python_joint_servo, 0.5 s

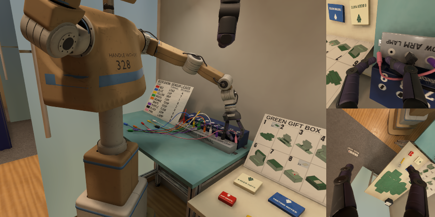R joints 151 5 146 70 59 76 116, 418 -399 1372, 0 0 -100, 0 100 0, 126, tips 0 -74 146, 0 74 147. L joints 71 25 -105 32 -43 21 81, 547 332 912, 26 -26 -93, -86 39 -34, 20, tips 0 19 146, 0 -18 147. Torso joints 669. Base. Camera 413 -678 1352, -25 92 -29, 96 27 3
right.servo_j([2.635, 0.089, 2.547, 1.224, 1.036, 1.323, 2.027])
right.gripper.move(0.126)
right.move_thumb(0.000, -0.074, 0.146)
right.move_index(0.000, 0.074, 0.147)
left.servo_j([1.235, 0.443, -1.834, 0.564, -0.757, 0.359, 1.412])
left.gripper.move(0.020)
left.move_thumb(0.000, 0.019, 0.146)
left.move_index(0.000, -0.018, 0.147)
torso.move(0.669)
base.move(0.000, 0.000, 0.000)

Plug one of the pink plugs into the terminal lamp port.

left.servo_j([1.226, 0.457, -1.821, 0.581, -0.744, 0.347, 1.407])
left.gripper.move(0.023)
left.move_thumb(0.000, 0.021, 0.146)
left.move_index(0.000, -0.018, 0.146)
